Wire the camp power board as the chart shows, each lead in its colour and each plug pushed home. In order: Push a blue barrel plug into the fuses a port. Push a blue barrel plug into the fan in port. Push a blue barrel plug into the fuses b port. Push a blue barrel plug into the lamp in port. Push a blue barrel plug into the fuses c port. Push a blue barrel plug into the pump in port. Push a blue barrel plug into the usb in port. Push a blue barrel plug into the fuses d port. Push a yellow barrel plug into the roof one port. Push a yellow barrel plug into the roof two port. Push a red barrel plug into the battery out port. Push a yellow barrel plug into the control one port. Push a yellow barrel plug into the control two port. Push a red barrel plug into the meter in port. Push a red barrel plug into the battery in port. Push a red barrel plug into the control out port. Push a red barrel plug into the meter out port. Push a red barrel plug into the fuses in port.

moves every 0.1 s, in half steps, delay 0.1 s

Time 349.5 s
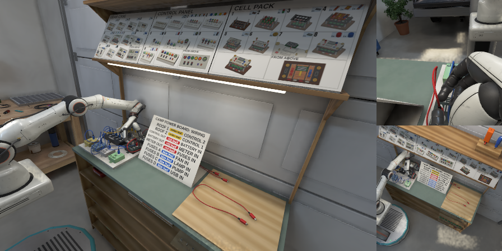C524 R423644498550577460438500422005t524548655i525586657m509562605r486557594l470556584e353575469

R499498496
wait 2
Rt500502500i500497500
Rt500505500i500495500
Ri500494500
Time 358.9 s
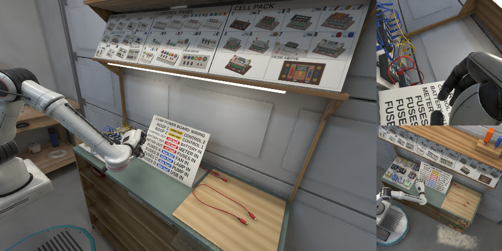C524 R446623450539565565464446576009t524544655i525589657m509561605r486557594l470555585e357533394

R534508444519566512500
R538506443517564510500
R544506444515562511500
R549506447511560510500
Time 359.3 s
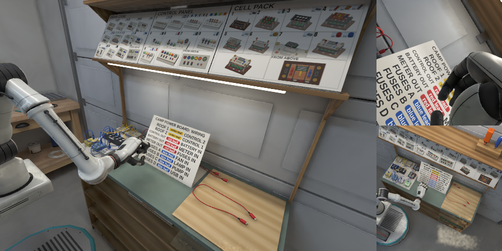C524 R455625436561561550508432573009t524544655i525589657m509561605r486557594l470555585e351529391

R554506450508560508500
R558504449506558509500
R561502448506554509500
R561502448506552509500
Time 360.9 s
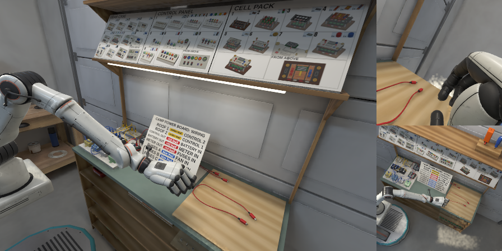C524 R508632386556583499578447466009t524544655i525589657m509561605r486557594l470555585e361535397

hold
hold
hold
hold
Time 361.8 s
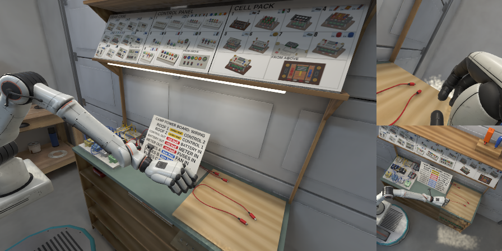C524 R509631387557582497577446466009t524544655i525589657m509561605r486557594l470555585e362536397

B500497500
B500488500
B499475500
B499462500
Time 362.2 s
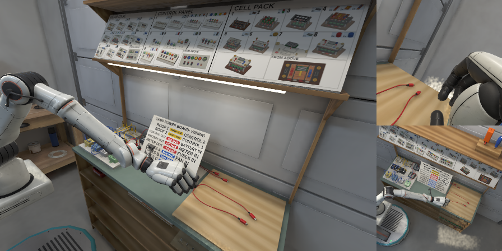C524 R511630385557582497577446466009t524544655i525589657m509561605r486557594l470555585e363536396

B499451500
B499444500
B499440500
B499441500
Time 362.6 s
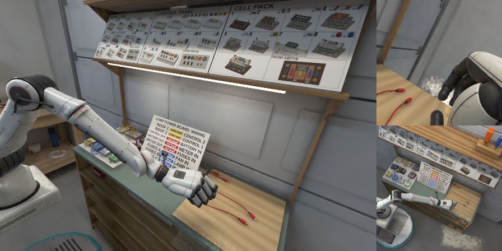C524 R530631372557582497577446466009t524544655i525589657m509561605r486557594l470555585e380536384

B499445500
B499452500
R496496501 B499461500
B500474500
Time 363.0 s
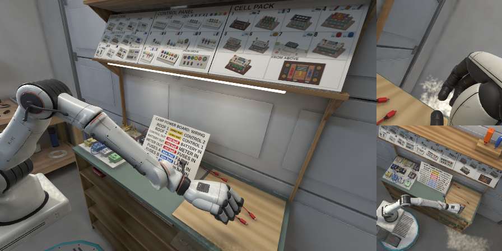C524 R549631358557582498577446466009t524544655i525589657m509561605r486557594l470555585e399536370

B500488500
hold
hold
hold
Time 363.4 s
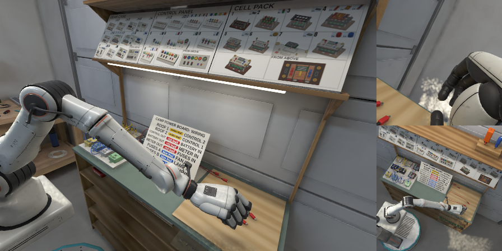C524 R552630356557582498577446466009t524544655i525589657m509561605r486557594l470555585e405536366

hold
R506504507488492503500
R514510515475484506500
R520518522465478510500
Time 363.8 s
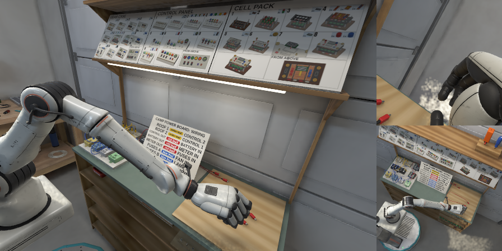C524 R553631357556583495579445473009t524544655i525589657m509561605r486557594l470555585e406536367

R522522523462474511500
R525522525459472510500
R525522525457472508500
R523524525457472508500
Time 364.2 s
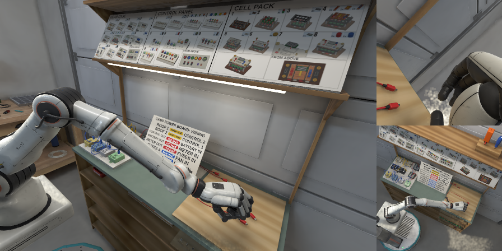C524 R559637361551583479586449505009t524544655i525589657m509561605r486557594l470555585e411541368

R523524525457472508500
R523524525456470507500
R522524523458472506500
R522526523458472506500
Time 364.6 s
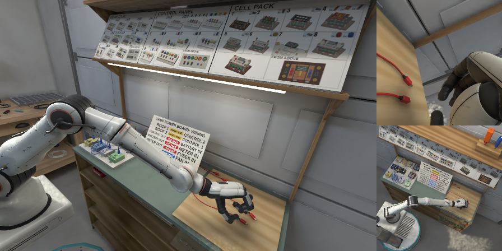C524 R564643366552577463584462539009t524544655i525589657m509561605r486557594l470555585e416546370

R520526524458470506500
R518528522458470506500
R515532519458472506500
R512538516465476507500
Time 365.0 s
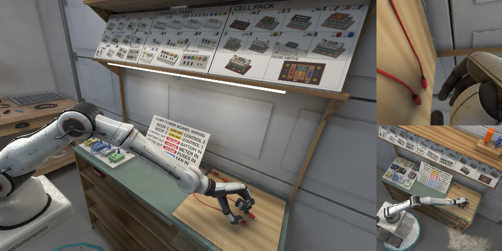C524 R569649370558565451574484566009t524544655i525589657m509561605r486557594l470555585e421553372

R509540512475482506500
R504538507486490503500
R501530504496496501500
R498514500
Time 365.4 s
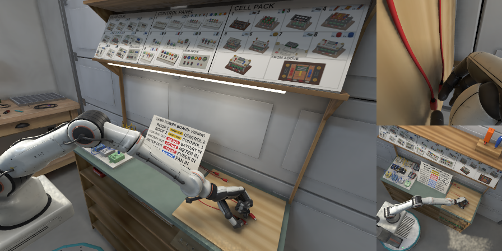C524 R571658372561558447566499575009t524544655i525589657m509561605r486557594l470555585e425559373

hold
Rt501500500
R498500500
Rt501503500i500497500
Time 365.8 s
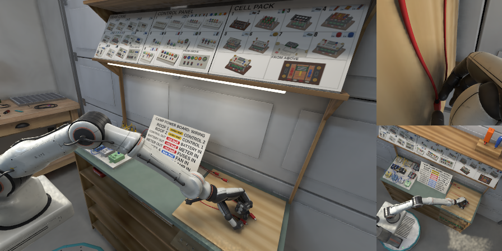C524 R572659372561558447566499575009t523544655i525589657m509561605r486557594l470555585e426561373

Rt501505500i500495500
Ri501495500
Rt501504500i501494500
Ri501494500
Rt500503500i500494500
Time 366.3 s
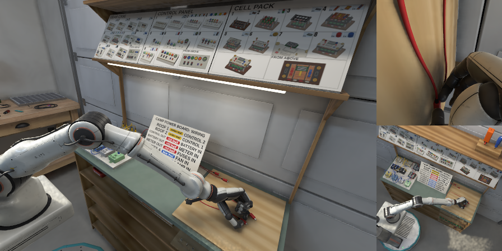C524 R572658372561558447566499575002t524549655i525584657m509561605r486557594l470555585e426561373

Rt500503500i500494499
Rt500501499i500497498
Rt501505497i501493496m500500497r500500497l500500497
Rt502510494i503489493m500500495r500500496l501500496
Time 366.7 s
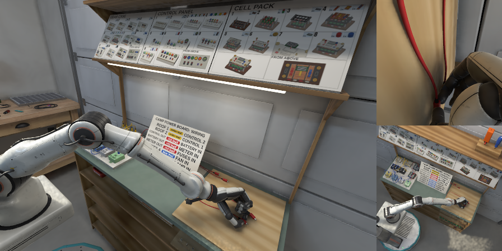C524 R572658372562558447566498575000t524551655i526581658m509561605r486557594l470555585e426561373

Rt502511494i503488493r500500496
Rt502511495i502488494m500500495r500500496l501501496
Rm500500496r500500496
Rm500500496r500500496l501501497
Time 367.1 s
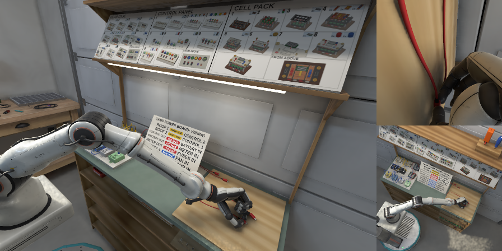C524 R572658372561558447566498575000t524552654i527580656m509561599r486557589l470556580e426561373

Rm500500496r500501496l500501497
R496496499t502513494i503487493m500500496r499501496l500501497
R496474499501500498500t502514494i503486493m500500496r499501496l500501497
R498446499503502495500t502512495i502487494m500501496r499501497l500501497
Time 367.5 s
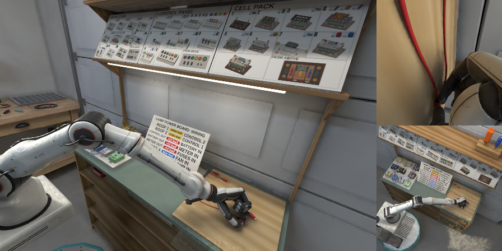C524 R572658372561559447566499575000t524552654i526580656m509562594r486558584l470558576e426560373

R497414495506506490500t502510496i501489495r500501497
R494394493511508485500t502509496i501491495m500502498r500502498l500501498
R491384488518512479500t502511495i502489494
R488384484523518476500t502512494i502488493r499502499
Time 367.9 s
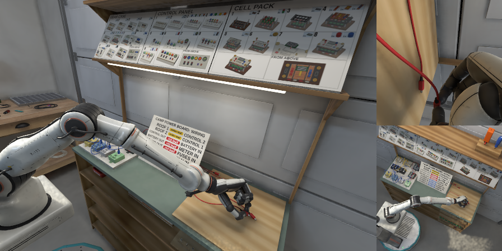C524 R571642371564557448568490572000t524552654i526579657m509563590r486559580l469559573e420552373

R487382481525520475500t503514493i503486492r499502499
R487384479525520475500
R486386475524520473500
R483386473524518472500t502515493
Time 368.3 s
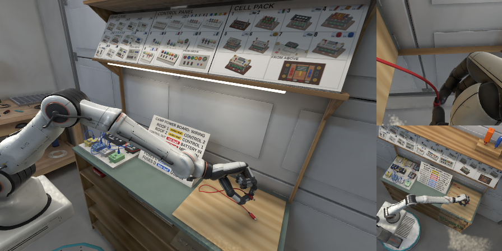C524 R569617368567554450573464559000t524552654i526579657m509564589r485561579l469559572e411541372

R483386473526518471500
R483386473526518471500
R484388475523518470500
R484386477523516470500
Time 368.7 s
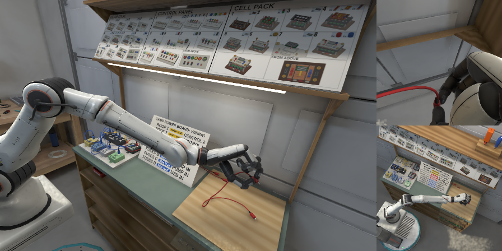C524 R566592362572550452568439540000t524552654i527579657m509564589r485561579l469559572e402534371

R483388481523514468500
R484384483523514466500
R485386487523514468500
R487384491524512465500
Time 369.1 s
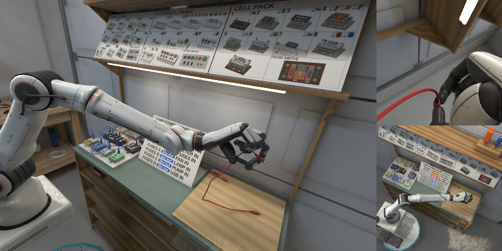C524 R563567358578541453554418520000t524552654i527579657m509564589r485561579l469559572e396530371

R488388495524510463500
R489388497522510464500
R484388504524508463500
R477390514524506463500
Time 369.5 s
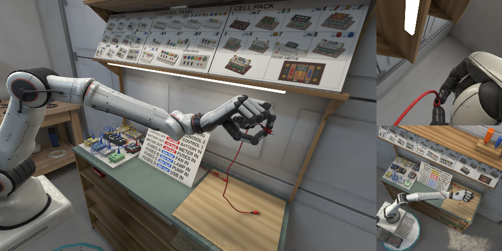C524 R561542356584529454532405499000t524552654i527579657m509564589r485561579l469559572e394528372

R460400530523504466500
R442412543523502470500
R427432557523498476500
R415450566522494480500
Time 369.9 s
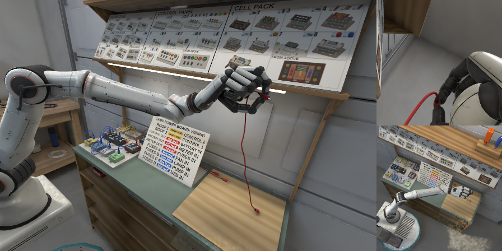C524 R553520362589516457508402480000t524552654i527579657m509564589r485561579l469559572e390526375

R408468572523494484500
R407480576523492486500
R407486576522492489500
R405490575522492489500
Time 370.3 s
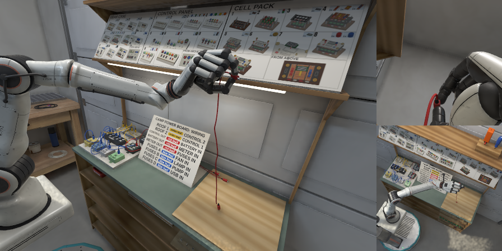C524 R534512378593511465497407463000t524552654i527579657m509564589r485561579l469559572e376521377

R403494573520490491500
R402500569521488493500t504515493
R403508565521488495500
R404516562520488499500
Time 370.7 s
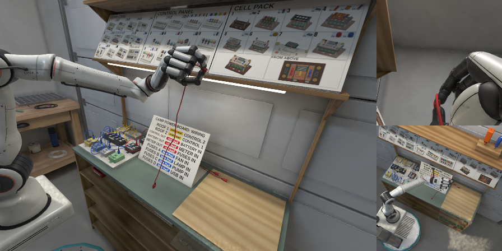C524 R512511394596508474493414449000t524552654i527579657m509564589r485561579l469559572e362517375

R411520557519488502500
R425522545515488503500
R459516526
R488506509502498501500
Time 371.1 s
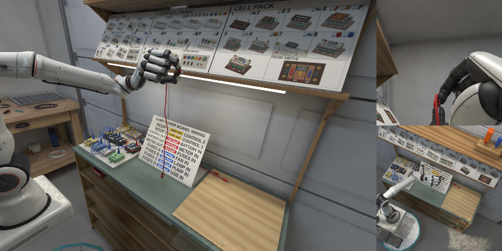C524 R493515406598510485498422437000t524552654i527579657m509564589r485561579l469559572e351516370

hold
Rt503511495i501490495m500500499
Rt503506497i501494497
Ri501494497
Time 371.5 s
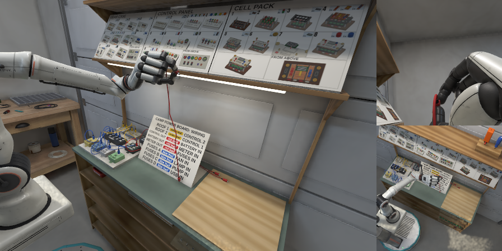C524 R492516407598510486499423436000t524552654i526579657m509564589r485561579l469559572e350516370

R498500499
R498502499t500507497i501492496
hold
hold
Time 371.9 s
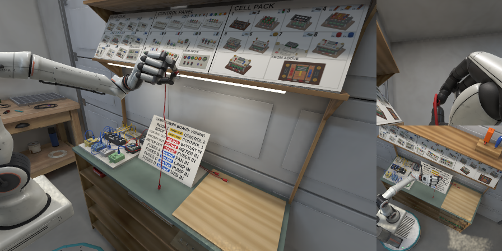C524 R491516407598511486499423436000t525551654i526579657m509564588r485561579l469559572e350516369

hold
hold
R463514519507494502500
R427532538512486505500
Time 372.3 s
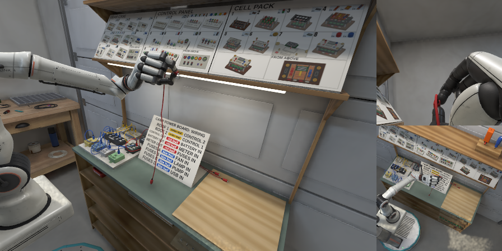C524 R491516407598511486499423436000t524551654i526579657m509564588r485561579l469559572e350516369

R410544546514482507500t502509497i502491496m500500501
R413556548515482511500t502510496i502490495
R419564548514482515500t502512495i502488494
R423568546512480518500t502513494i502487493
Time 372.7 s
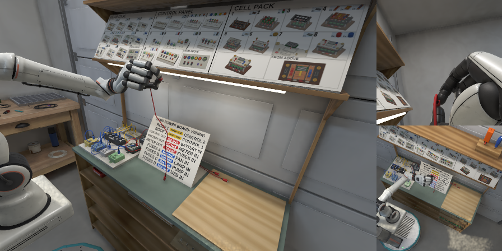C524 R474526417599516499511430429000t524551654i526579657m509564589r485561579l469559572e343516361

R424572543511478520500t502515493i503485492
R426574543507478521500i503485491
R426578543507480521500
R427580540505480521500
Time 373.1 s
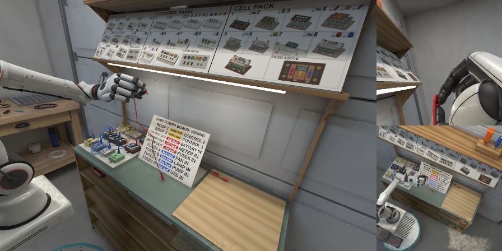C524 R457542428595528515530438427000t524551654i526579657m509564589r485561579l469559572e340518351

R427580540504478524500
R427578540504478524500
R428578542502480524500
R429580546499480523500
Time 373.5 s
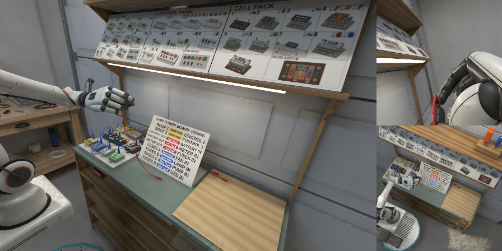C524 R440560437586540530549447431000t524551654i526579657m509564589r485561579l469559572e342519344

R433580553495482524500
R436580559494486524500
R444578567494490524500
R454574573491492523500
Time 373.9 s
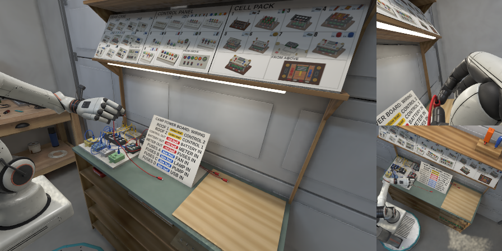C524 R424578449575554539564454439000t524551654i526579657m509564589r485561579l469559572e348518348

R462568581491498521500
R472562587495504520500
R485558590498508519500
R495552590502510518500
